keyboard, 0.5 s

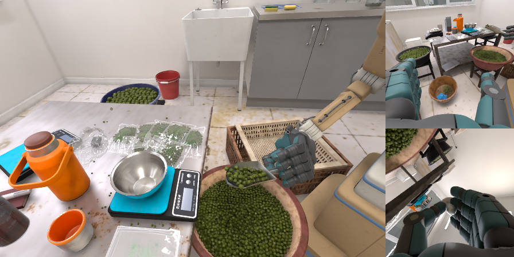R 230 453 369, -69 -11 -72, 64 -56 -53, 8, tips 0 -22 179, 43 12 182, 14 12 182, -14 12 182, -43 12 182. L 405 416 -289, -84 28 46, 50 8 86, 156, tips 0 97 180, 43 -93 183, 14 -93 183, -14 -93 183, -43 -93 183. Camera 1096, -4 61 79, 100 6 0

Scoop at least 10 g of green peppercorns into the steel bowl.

R> x8
